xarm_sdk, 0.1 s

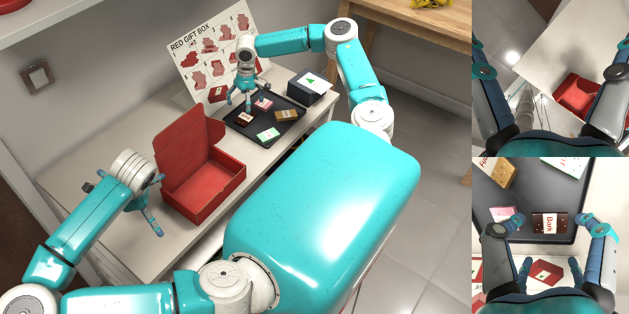R 516 -354 977, 0 1 -100, 67 74 1, 98, tips 0 -56 123, 55 0 123, 0 55 123, -55 0 123. L 385 238 1123, 37 1 -93, 93 1 37, 126, tips 0 105 99, 104 0 100, 0 -102 103, -102 0 102. Base. Camera -148 447 1901, 43 -48 -76, -76 -65 -2
right.set_servo_cartesian([515.6, -354.3, 977.1, 179.3, -0.3, 138.1])
right.set_gripper_position(658)
right.move_thumb(0.0, -56.1, 123.3)
right.move_index(55.0, 0.0, 123.3)
right.move_middle(0.0, 54.8, 123.2)
right.move_ring(-55.2, 0.0, 123.4)
left.set_servo_cartesian([385.4, 237.7, 1123.4, 158.2, -0.2, 90.7])
left.set_gripper_position(850)
left.move_thumb(0.0, 104.6, 99.5)
left.move_index(104.0, 0.0, 100.3)
left.move_middle(0.0, -102.0, 102.6)
left.move_ring(-102.3, 0.0, 102.1)
base.move(0.0, 0.0, 0.0)

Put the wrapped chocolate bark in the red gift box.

right.set_servo_cartesian([514.8, -354.4, 964.6, 179.3, -0.3, 138.5])
right.set_gripper_position(673)
right.move_thumb(0.0, -56.4, 123.1)
right.move_index(56.9, 0.0, 123.0)
right.move_middle(0.0, 56.8, 122.9)
right.move_ring(-56.9, 0.0, 123.1)
left.set_servo_cartesian([385.1, 238.0, 1123.3, 158.2, -0.2, 90.7])
left.move_thumb(0.0, 105.0, 99.0)
left.move_index(105.5, 0.0, 98.5)
left.move_middle(0.0, -105.0, 98.6)
left.move_ring(-105.1, 0.0, 98.5)
